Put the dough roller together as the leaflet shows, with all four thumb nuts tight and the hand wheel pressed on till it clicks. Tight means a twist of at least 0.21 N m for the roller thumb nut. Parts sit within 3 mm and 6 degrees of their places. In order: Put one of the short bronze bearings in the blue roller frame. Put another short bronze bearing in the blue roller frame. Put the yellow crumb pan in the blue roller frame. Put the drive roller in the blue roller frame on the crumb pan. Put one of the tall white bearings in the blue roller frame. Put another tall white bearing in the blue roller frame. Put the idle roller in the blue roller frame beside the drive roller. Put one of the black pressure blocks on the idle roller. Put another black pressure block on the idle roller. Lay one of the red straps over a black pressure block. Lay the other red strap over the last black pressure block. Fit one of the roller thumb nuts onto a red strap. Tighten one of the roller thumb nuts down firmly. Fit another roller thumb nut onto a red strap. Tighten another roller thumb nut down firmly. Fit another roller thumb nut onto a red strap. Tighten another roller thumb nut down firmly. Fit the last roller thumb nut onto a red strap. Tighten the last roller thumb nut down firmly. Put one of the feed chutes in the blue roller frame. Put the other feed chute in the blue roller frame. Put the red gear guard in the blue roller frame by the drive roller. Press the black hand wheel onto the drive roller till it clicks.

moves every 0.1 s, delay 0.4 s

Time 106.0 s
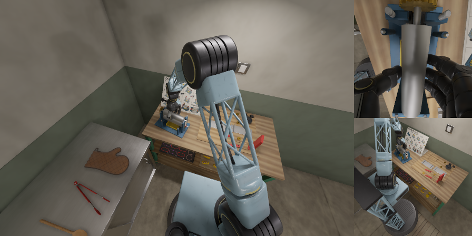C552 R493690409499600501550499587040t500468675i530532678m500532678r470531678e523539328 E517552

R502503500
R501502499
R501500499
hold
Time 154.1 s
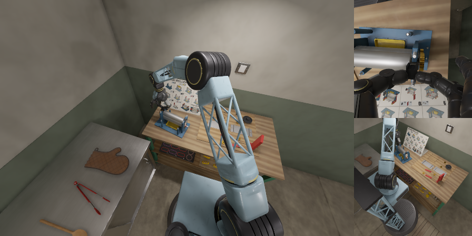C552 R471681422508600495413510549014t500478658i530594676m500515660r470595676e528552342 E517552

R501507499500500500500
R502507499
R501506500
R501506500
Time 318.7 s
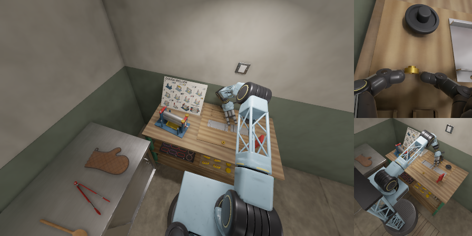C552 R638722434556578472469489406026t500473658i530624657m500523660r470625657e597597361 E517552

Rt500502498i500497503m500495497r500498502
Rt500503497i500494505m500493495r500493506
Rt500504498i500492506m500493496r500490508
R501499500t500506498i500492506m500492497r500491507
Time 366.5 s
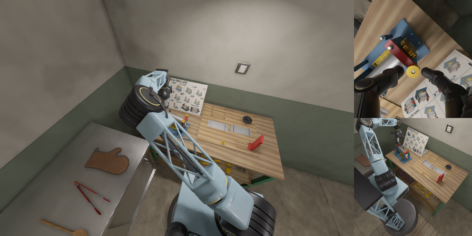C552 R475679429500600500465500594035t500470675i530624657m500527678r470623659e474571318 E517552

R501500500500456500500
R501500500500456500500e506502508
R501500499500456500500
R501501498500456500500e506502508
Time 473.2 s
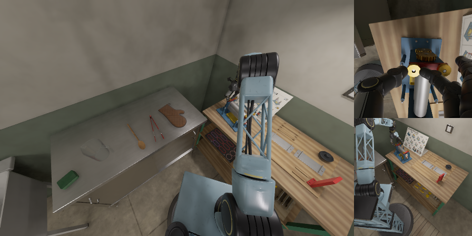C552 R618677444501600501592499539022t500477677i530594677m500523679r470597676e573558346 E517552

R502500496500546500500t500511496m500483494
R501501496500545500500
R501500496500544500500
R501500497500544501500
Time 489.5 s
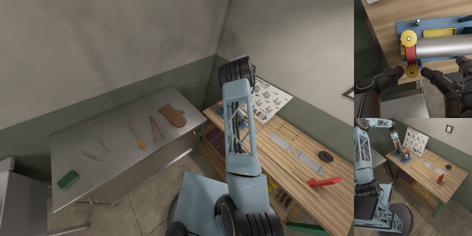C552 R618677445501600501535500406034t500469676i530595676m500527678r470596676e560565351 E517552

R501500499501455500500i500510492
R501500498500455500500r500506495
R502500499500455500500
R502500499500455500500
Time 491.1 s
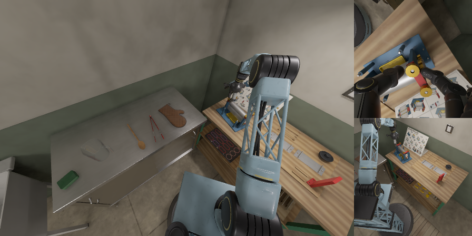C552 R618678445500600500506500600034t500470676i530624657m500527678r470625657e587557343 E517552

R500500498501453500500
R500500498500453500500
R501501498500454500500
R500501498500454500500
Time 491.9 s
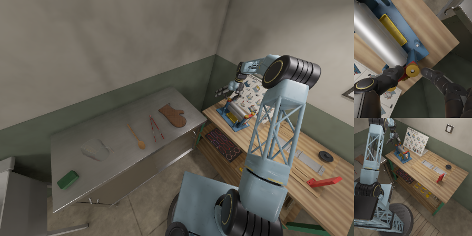C552 R618678445500600500402500522034t500470676i530625657m500527678r470625657e601559339 E517552

R500500498501455501500
R501500498500457501500
R502501498500461500500
R500501498500469500500
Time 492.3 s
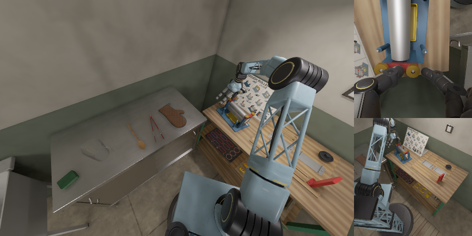C552 R618678445501600499411500454034t500470676i530625657m500527678r470625657e607560337 E517552

R500500498500483500500
hold
hold
Rt500502500m500498500
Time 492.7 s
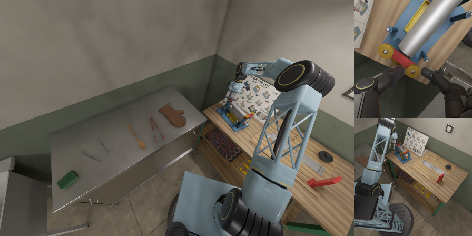C552 R618678445500600500456500410034t500470676i530625657m500527678r470624657e613563335 E517552

R501500498501501500500t500505500m500495500
R500500498501502500500t500506500m500494500
R500500498501503500500t500506500m500494500
R500500498500503500500t500501500m500494500
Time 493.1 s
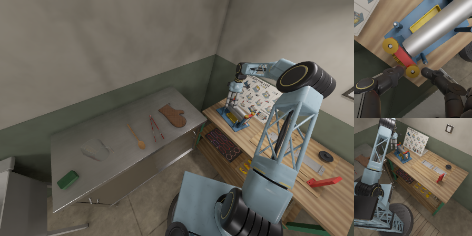C552 R618678445501600500471500404034t500470676i530625657m500527678r470624657e614563335 E517552

R500500498500504500500t500503499m500497499
R501500498500506500500t500506498i500496503m500492497r500498501
R501500499500513500500t500510497i500493506m500488495r500494505
R501500499500522501500t500511497i500493506m500487495r500493506
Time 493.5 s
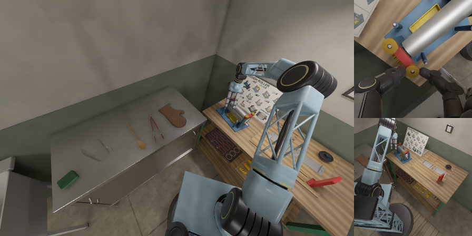C552 R618678445501600501468501405025t500474677i530625657m500522679r470624657e614562334 E517552

R501500499500532501500i500492506m500486495r500492506
R501500499500540500500t500510497i500492506r500492506
R500500499500545500500i500492506r500492506
R501500499500546500500i500492505r500492505e473503514
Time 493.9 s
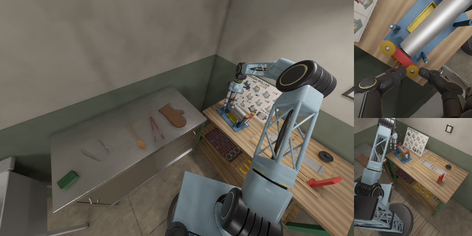C552 R618678445501600500457501410023t500474676i530621660m500521678r470622659e613562335 E517552

R501500499500546500500i500492505r500492505
R501499499500546500500i500492505r500492505
R501500498500546500500i500492505r500492505
R501500498500546500500
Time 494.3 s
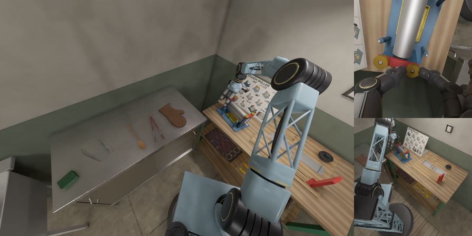C552 R618678445500600500415500447022t500475676i530612667m500521678r470612667e608560337 E517552

R501499498500546500500
R501499498500546501500
R501500498500546501500
R501500498500546500500
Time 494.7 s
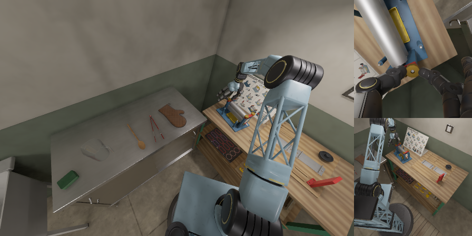C552 R618678445500600500401500513022t500475676i530602673m500521678r470603673e600559339 E517552

R501499498500546500500
R501499498500546500500
R501499498500546500500
R501499498500546500500
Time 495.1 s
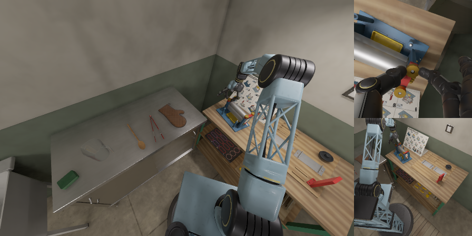C552 R618678445499600500432499574022t500475676i530599675m500521678r470599675e594558341 E517552

R501499498500546500500
R501499498501546500500
R501499498501546500500
R501499497500546501500
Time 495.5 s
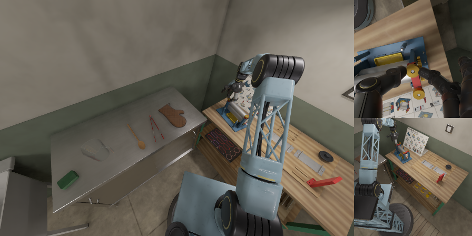C552 R618678445500600501495499600022t500475676i530599675m500521678r470599675e588557342 E517552

R501500497500546501500
R501499498500546500500
R500499498500546500500
R500500498500546500500e474516513
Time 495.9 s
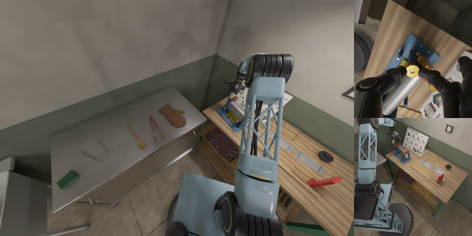C552 R618678445500600502560499580022t500475676i530599675m500521678r470599675e581557344 E517552

R500499497500546500500
R500499498500545500500
R501499498500544501500
R500499498500544501500
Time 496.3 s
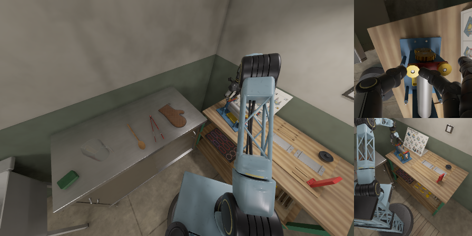C552 R618678445500600502597499522022t500475676i530599675m500521678r470599675e574559346 E517552

R500499498500544500500
R500499498500544500500
R500499498500545500500
R500499498500545500500
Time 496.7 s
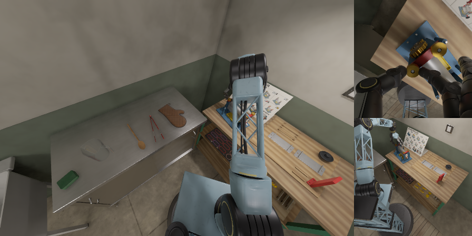C552 R618678445500600501590500456022t500475676i530599675m500521678r470599675e567561348 E517552

R500499498500544500500
R500499498500544500500e481521511
R500499498500541501500
R500499498500536501500
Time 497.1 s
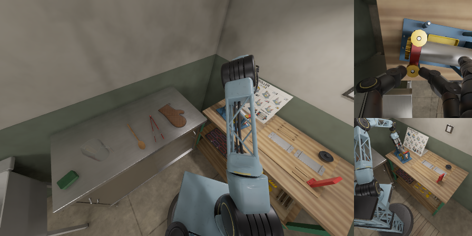C552 R618678445501600501543501410022t500475676i530599675m500521678r470599675e561564350 E517552

R501499498500524500500
R500499498
hold
hold
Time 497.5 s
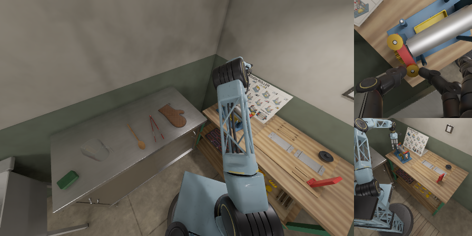C552 R618678445501600501480501402022t500475676i530599675m500521678r470599675e556568353 E517552

Rt500507498m500491497
R500499498500498500500t500502499m500498499
R500499498500494500500t500499500m500501500
R501500498500487500500
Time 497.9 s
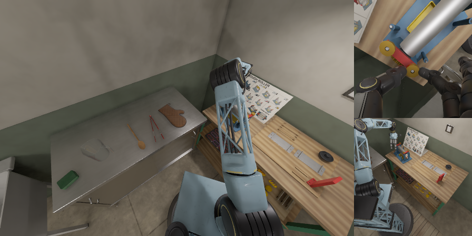C552 R618678445501600500459501409022t500475676i530599675m500521678r470599675e554570353 E517552

R501501498501479500500t500499500m500501500
R501501498501468500500m500501500
R501500497500460500500t500496500m500504500
R502500497500457500500t500495499i500511494m500506499r500511494e506503502
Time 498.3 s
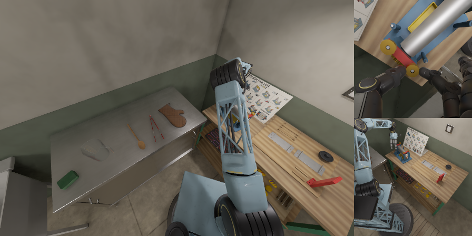C552 R617678445501600500465501406025t500474677i530599675m500522679r470599675e554570353 E517552

R502500498500456500500t500495499i500515491r500518488
R503500498500455500500t500499499i500513492m500502499r500517488
R503500498500455500500t500501500i500514489r500508494
R502500498500455500500m500499500r500507494
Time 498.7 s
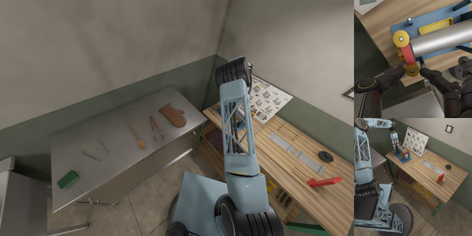C552 R618678445501600501514501401031t500471677i530599675m500525679r470600675e558566352 E517552

R500500499500455500500i500507494r500506495
R500500499500455500500i500505496r500505496
R501500498501455500500r500506495
R502500498501455500500
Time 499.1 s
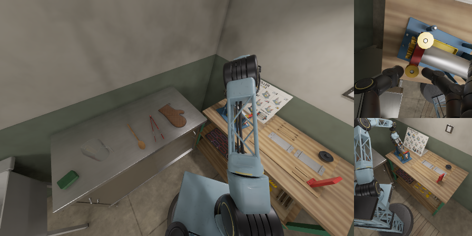C552 R618678444501600501573500432036t500469676i530618663m500528678r470615666e563563350 E517552

R502499498500455500500i500501499r500505496
R502500499500455500500i500502498r500505496
R501501499500455500500r500505496e508508504
R501500499500455500500r500503497
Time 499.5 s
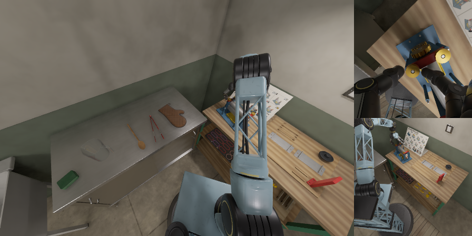C552 R618678445501600502600499493035t500470676i530623658m500528678r470618663e570560347 E517552

R501500499500455500500
R501500499500455500500
R501500499500455500500
R501500499500454500500
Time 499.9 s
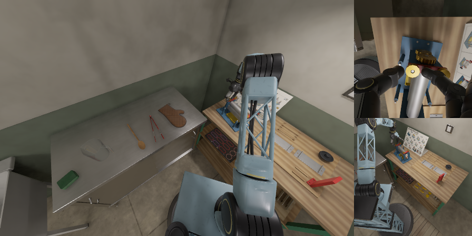C552 R618678445500600501582499558035t500470676i530623659m500528678r470623659e577558346 E517552

R501500499500453500500
R501500499500453500500
R501500499500453500500
R500501499500453500500
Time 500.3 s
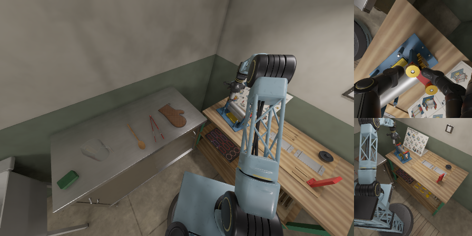C552 R618678445500600501527499596035t500470676i530623659m500528678r470624657e584557344 E517552

R500501499500453500500
R500500498500454500500
R501500498500454500500
R500500498500453500500
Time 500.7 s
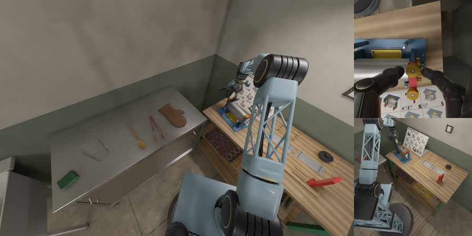C552 R618678445500600501457500590035t500470676i530623659m500528678r470625657e591557342 E517552

R500500498500453500500e505511506
R500500498500453500500
R500501498500454500500
R501501498500455500500
